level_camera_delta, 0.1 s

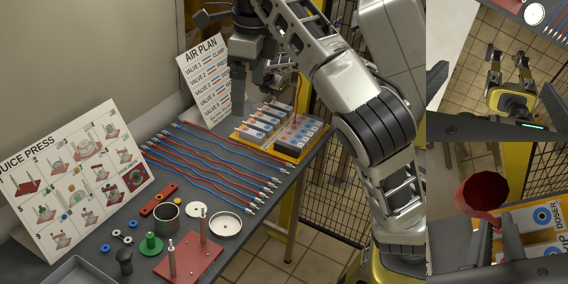R 245 857 1467, 36 81 47, 81 -2 -59, 13. L 64 389 667, 0 100 0, 35 0 93, 110. Base. Camera 952, 0 60 80, 100 0 0

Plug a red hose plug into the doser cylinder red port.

R500509500500500500487 B500500500
